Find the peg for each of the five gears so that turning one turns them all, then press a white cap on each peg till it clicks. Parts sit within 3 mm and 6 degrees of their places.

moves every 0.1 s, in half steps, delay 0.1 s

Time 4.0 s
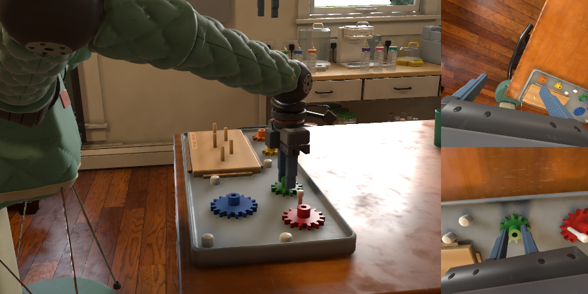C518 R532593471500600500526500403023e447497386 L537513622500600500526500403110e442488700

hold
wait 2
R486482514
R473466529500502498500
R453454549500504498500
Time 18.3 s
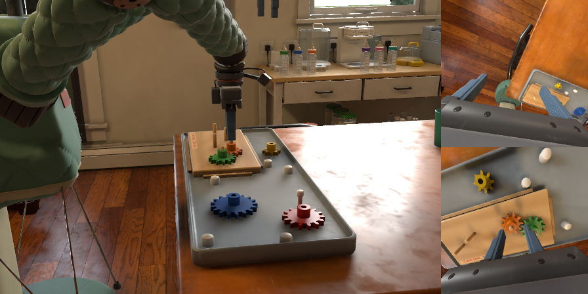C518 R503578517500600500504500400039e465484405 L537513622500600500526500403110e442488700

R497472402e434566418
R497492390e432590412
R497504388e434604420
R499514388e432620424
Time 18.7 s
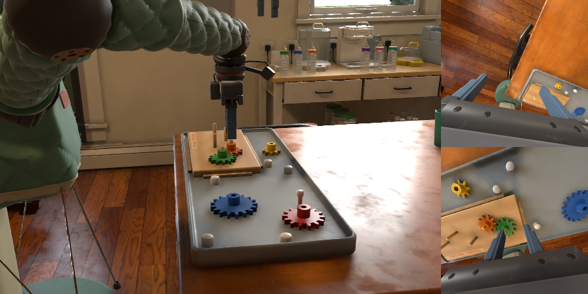C518 R503574496500600501504501400039e450498386 L537513622500600500526500403110e442488700

R497520392e434630436
R497522396e439636450
R497524398
R497530400
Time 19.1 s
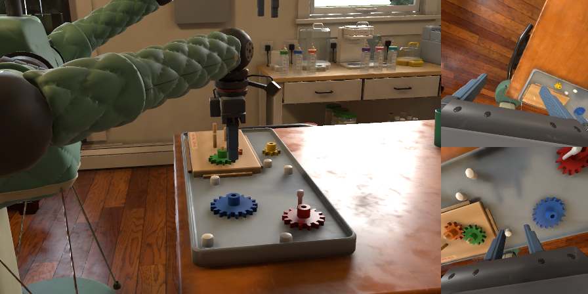C518 R503578473500600501504501400039e433528371 L537513622500600500526500403110e442488700

R497532402e444650485
R498530418
R499524442
R499514468
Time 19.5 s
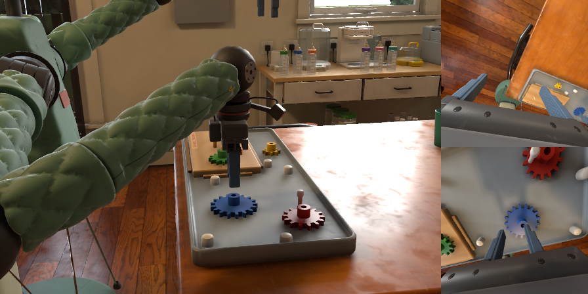C518 R503585455500600501504501400039e421562367 L537513622500600500526500403110e442488701

R498504488
hold
hold
R498506498
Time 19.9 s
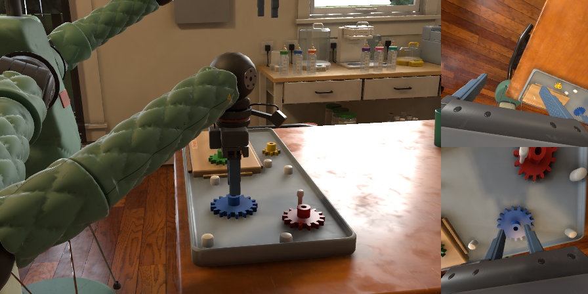C518 R503586452500600500504500400039e418568367 L537514622500600500526500403110e442488701

R496516496
R496522498
R498522500
R498518502
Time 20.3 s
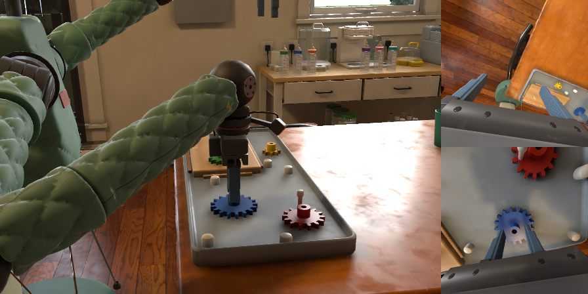C518 R503590451500600500504500400039e416570367 L537513622500600500526500403110e442488700

R498510502
R498504500
hold
hold
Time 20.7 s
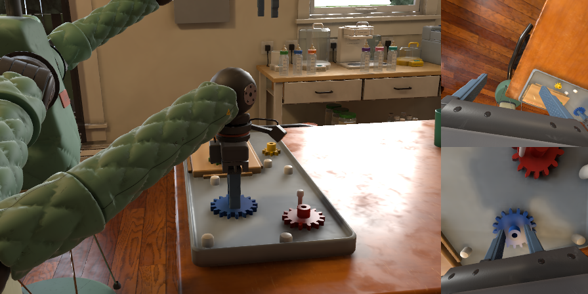C518 R503593451500600500504500400039e416572367 L537513622500600500526500403110e442488700

R498496502500500500461
hold
hold
hold
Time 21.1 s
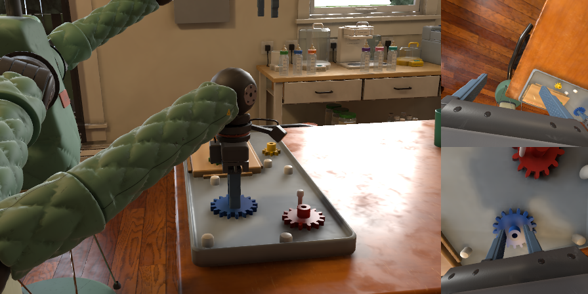C518 R503593452500600500504500400025e416572367 L537513622500600500526500403110e442488700

hold
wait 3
R496476512
R495458528
R491448556500498498500
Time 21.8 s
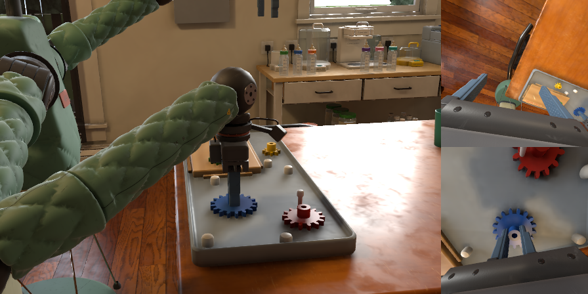C518 R503592452500600500504500400022e416570367 L537513622500600500526500403110e442488700

R486450580
R486454594500498500500
R485462598
R485468600502496500500e567320540
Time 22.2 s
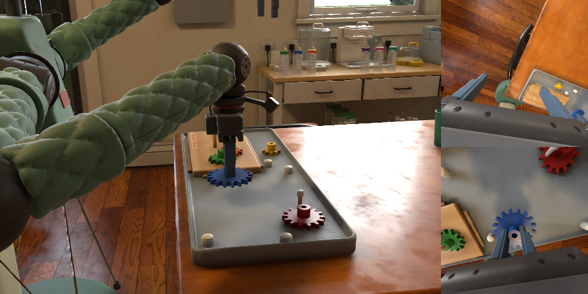C518 R501582467500600499505499400022e427546368 L537513622500600500526500403110e442488701

R485474602502496500500e569336552
R485478604e576346568
R487478606502498500500e578360580
R485480610e580374590
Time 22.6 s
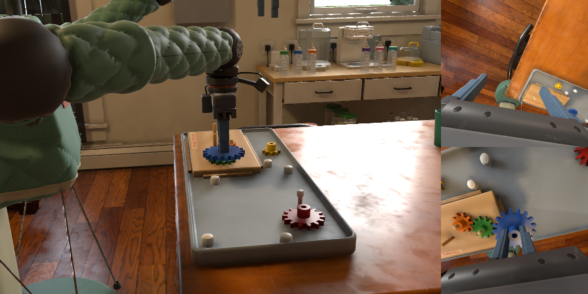C518 R498577489500600499507499400022e441510378 L537513622500600500526500403110e442488700

R485484608502496500500e579392596
R483488610e579402606
R485492608e577418608
R485498604502498500500e575434606
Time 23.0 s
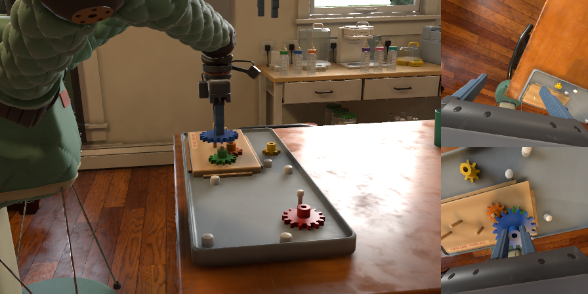C518 R496574511500600499509499400022e456486397 L537514622500600500526500403110e442488700

R486504594502496500500e569450600
R490510572e556470579
R493514548e543488557
R495510522
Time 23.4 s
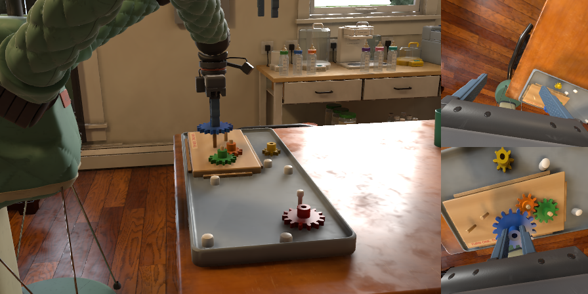C518 R494576531500600499511499401022e469473416 L537514622500600500526500403110e442488700

hold
R498498500
hold
hold
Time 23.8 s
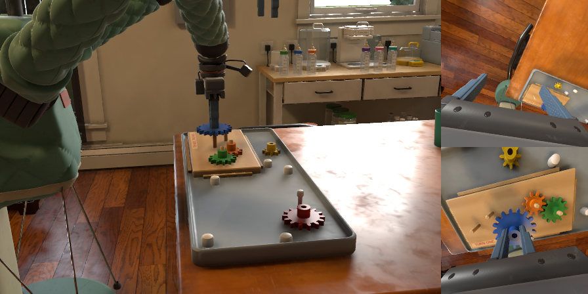C518 R493577533500600500511500401022e471473419 L537513622500600500526500403110e442488700

hold
R498500502
R498506502
R498510502
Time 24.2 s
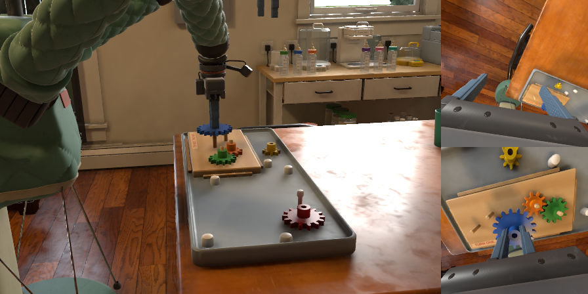C518 R493578533500600500511500401022e471473419 L537513622500600500526500403110e442488700

R498514500
R498522500
R498528502
R498530502
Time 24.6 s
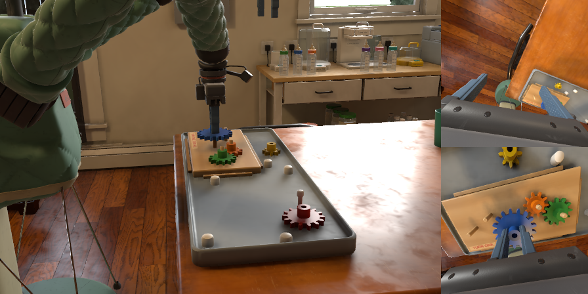C518 R493582533500600500511500401022e473474420 L537513622500600500526500403110e442488700

R498526500
R498518500
R498512500
R498506500
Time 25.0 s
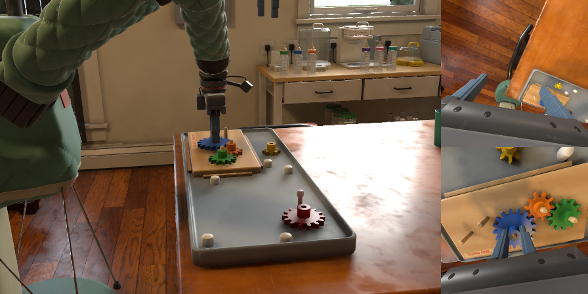C518 R494588533500600500511500401022e475475422 L537514622500600500526500403110e442488700

hold
hold
R498498500500500500517
hold
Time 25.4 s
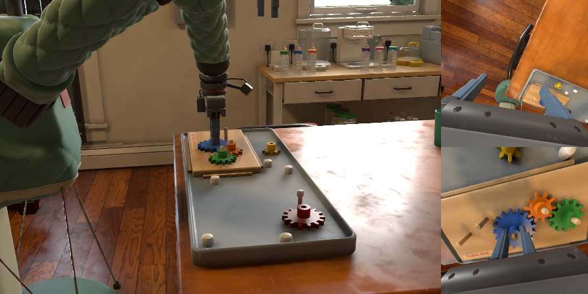C518 R494589533500600500511500401022e476476422 L537513622500600500526500403110e442488700

hold
hold
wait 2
R500474502e500502500
R508452502e492496494
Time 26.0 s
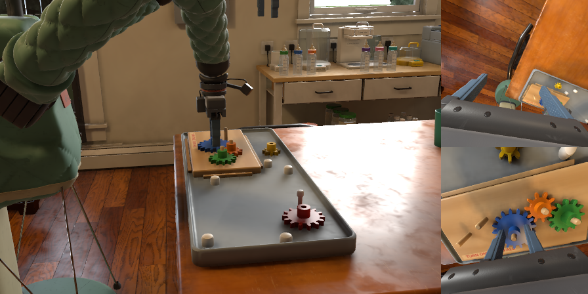C518 R494588533500600500511500401039e476476422 L537513622500600500526500403110e442488700

R536448499e494498496
R568456498e506504504
R592480498e520514513
R606502495e533520523
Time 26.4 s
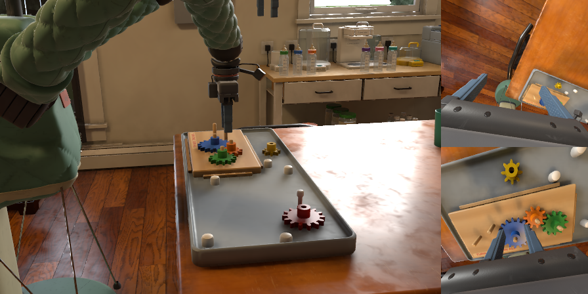C518 R504579533500600500511500401039e473475420 L537513622500600500526500403110e442488700

R608518495e541524529
R600524495e543526531
R578526498e539524529
R552524499e531520525
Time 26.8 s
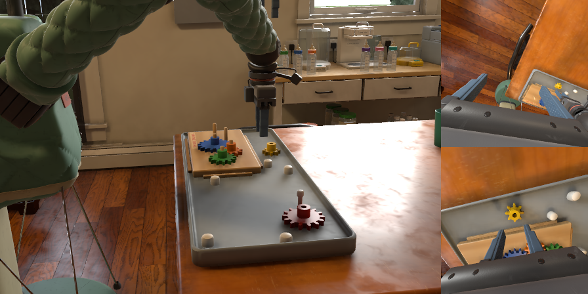C518 R526584532499600500511500401039e479479423 L537514622500600500526500403110e442488700

R522512499e520514517
hold
R498496502
hold
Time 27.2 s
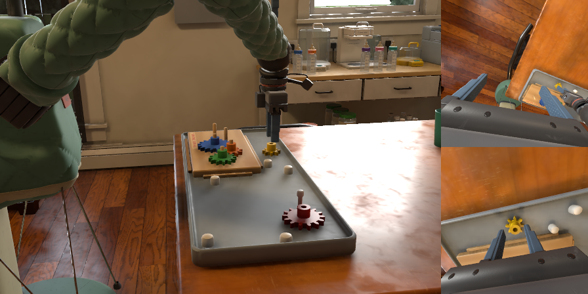C518 R531586531500600500511500401039e482481425 L537513622500600500526500403110e442488700

hold
hold
hold
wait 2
R496508500
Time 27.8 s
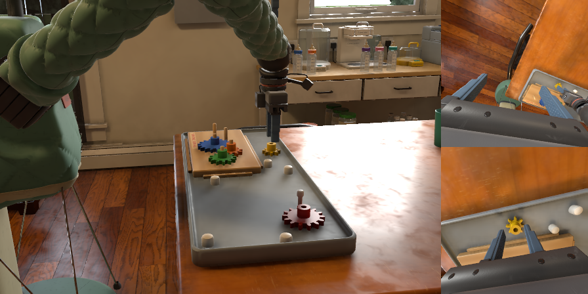C518 R531586531500600500511500401039e482481426 L537513622500600500526500403110e442488700

R494518500
R494522500
R496522500
R498518500
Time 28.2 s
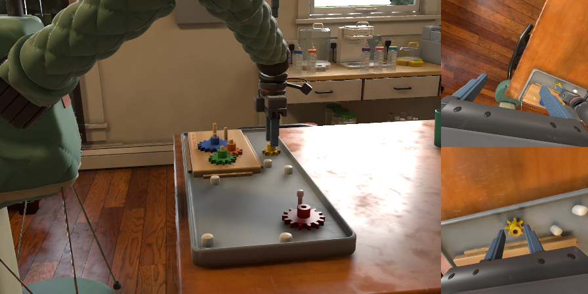C518 R531590531500600500511500401039e483482426 L537513622500600500526500403110e442488700

R498512502
hold
hold
R498496500500500500460
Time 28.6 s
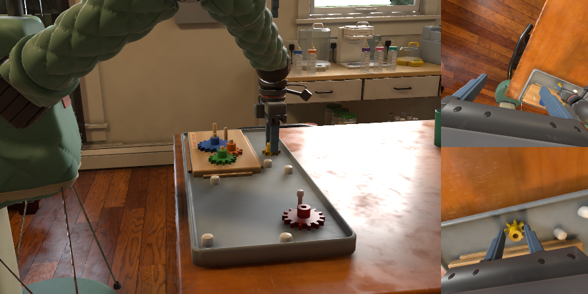C518 R531593531500600500511500401039e484483427 L537513622500600500526500403110e442488700

hold
hold
hold
hold
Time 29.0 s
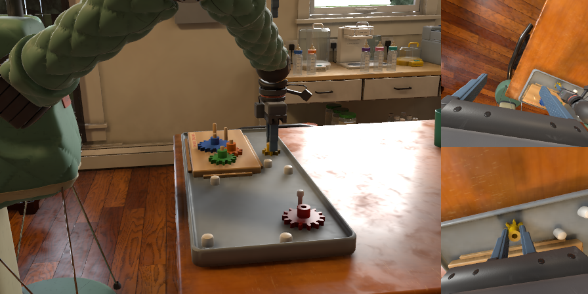C518 R531593531500600500511500401022e484483427 L537513622500600500526500403110e442488700

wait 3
R488478506500502498500
R474456513500504498500
R453440525500510500500
R433436536498514502500e493468520
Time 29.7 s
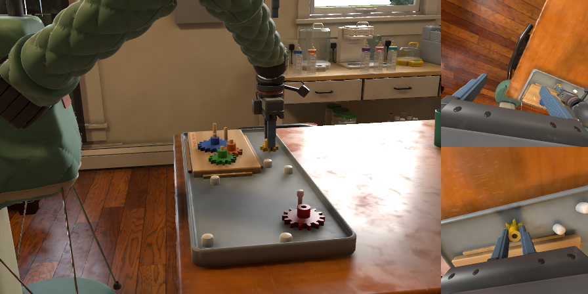C518 R529589532501600500509500400022e482481427 L537514622500600500526500403110e442488700

R419442542498516500500e495466528
R415450546500516500500
R415464544500516500500e503474530
R423478540500516502500e517504520
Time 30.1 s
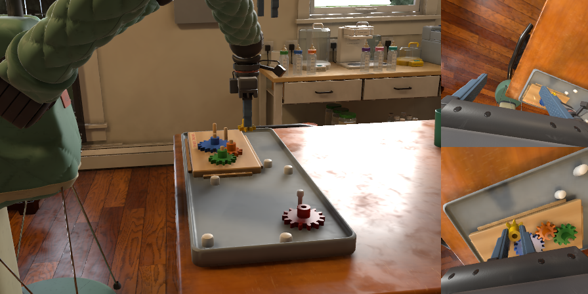C518 R513578541501600500498500400022e479472430 L537513622500600500526500403110e442488700

R445500529500512502500e524518517
R468514517502506502500
R484512508
R494502502500502500500
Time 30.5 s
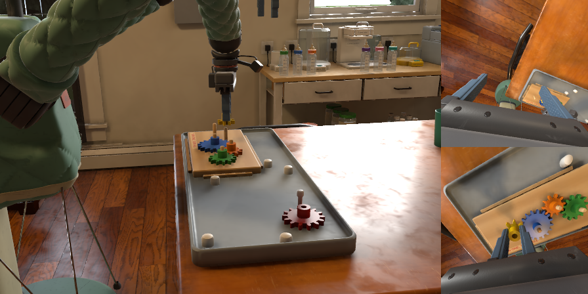C518 R501577547500600500490500401022e480472433 L537514622500600500526500403110e442488700

hold
R498496500
R498498500
R500502500
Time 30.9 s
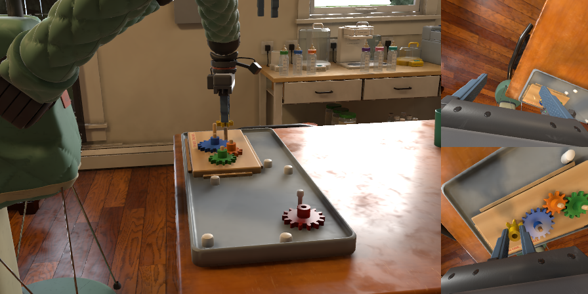C518 R501577547500600500489500401022e481472433 L537513622500600500526500403110e442488700

R502506500
R502510500
R500514500
R498522502
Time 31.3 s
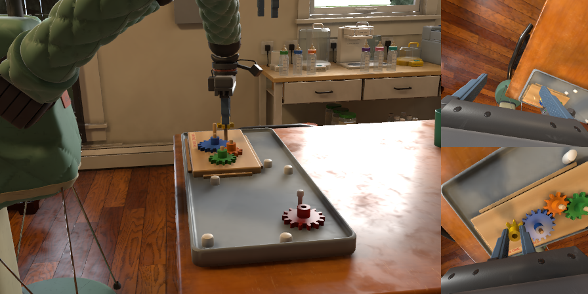C518 R501579547500600500489500401022e481472434 L537513622500600500526500403110e442488700

R496530502
R496530500
R498526500
R498520500
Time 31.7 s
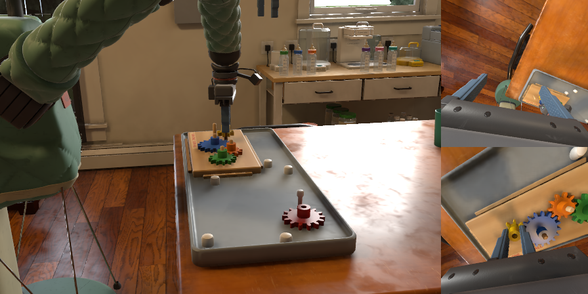C518 R501585547500600500489500401022e483474436 L537513622500600500526500403110e442488700

R498514502e518518510
hold
hold
R498498500500500500518
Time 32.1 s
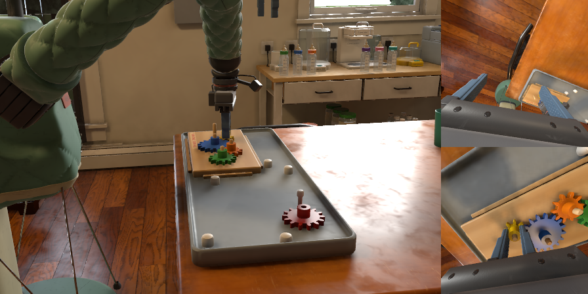C518 R501589547500600500489500401022e485475436 L537513622500600500526500403110e442488700

hold
hold
hold
hold
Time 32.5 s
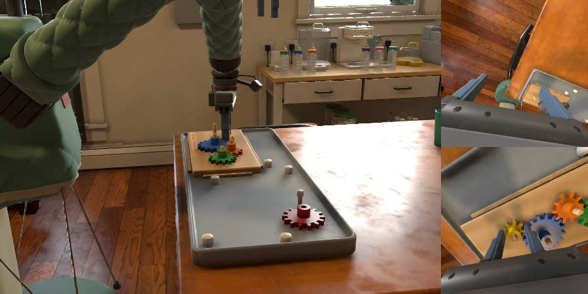C518 R501589547500600500489500401040e485476436 L537513622500600500526500403110e442488700

hold
R498474500
R498450498500498498500
R503436480500492498500
R511436456500486500500
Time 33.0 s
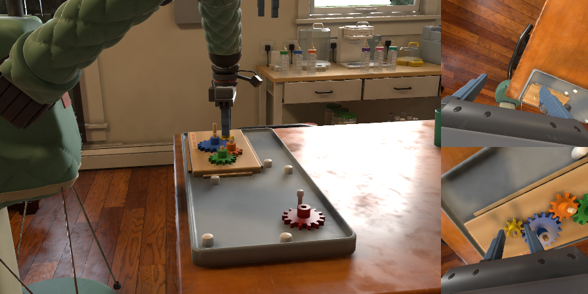C518 R501584547500600500490500401040e483474435 L537514622500600500526500403110e442488700

R522448427500476500500e464532419
R528464407500470500500e462550405
R531478395500468500500e457560403
R529488393498466500500e456562409
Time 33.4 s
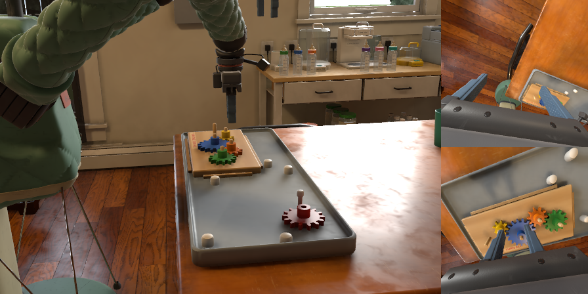C518 R506573533500600500505500400040e473478417 L537513622500600500526500403110e442488700

R529494393498464500500e456566417
R529496397498466500500e456566423
R529498397498466500500e456568431
R531502395498466500500e456572435
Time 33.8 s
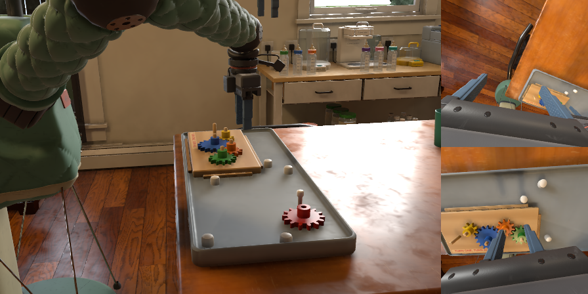C518 R512572511500600501530501405040e461492397 L537513622500600500526500403110e442488700

R531504395498466500500
R531506395498466498500
R529506397498466498500
R529508397498466498500
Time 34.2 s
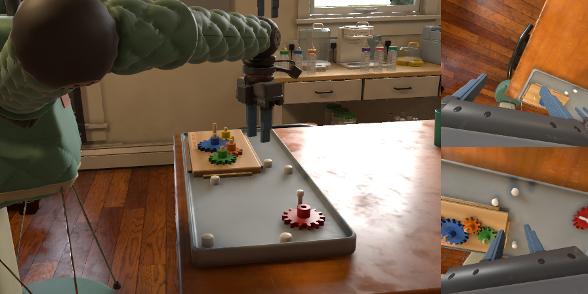C518 R519573488500600501553501415040e449509382 L537513622500600500526500403110e442488700

R531510395498466500500e463572465
R529510397498466500500
R531512395498466500500
R529512399498466498500
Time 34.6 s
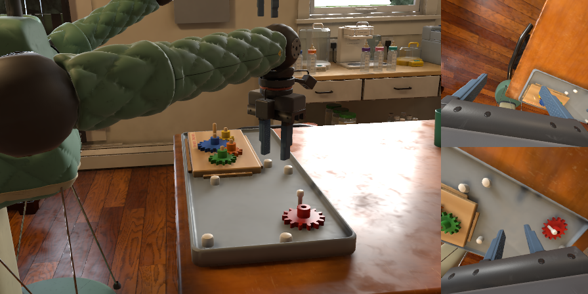C518 R526576465500600501573501432040e439525373 L537513622500600500526500403110e442488700

R529514399500468498500
R528514407500470498500
R522514425498476500500
R515512450498482500500
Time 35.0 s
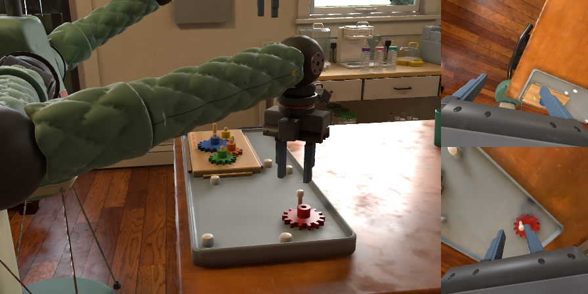C518 R532580444500600501587501451040e431538369 L537513622500600500526500403110e442488701

R505504476
hold
R498494500498500498500
R498496502
